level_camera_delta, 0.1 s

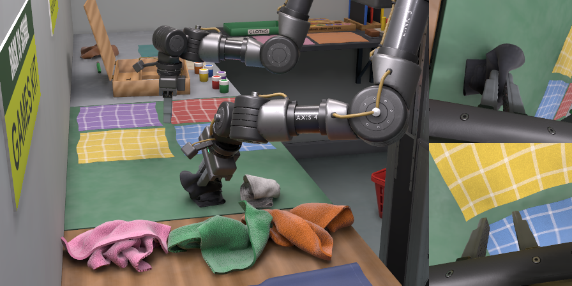R -136 549 1725, -7 100 0, -3 0 100, 36. L -35 578 1358, -36 79 49, -23 -58 78, 9. Base. Camera 1437, 0 34 94, 100 1 0

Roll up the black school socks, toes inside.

R500500500 L505508490508498502496 B500500500
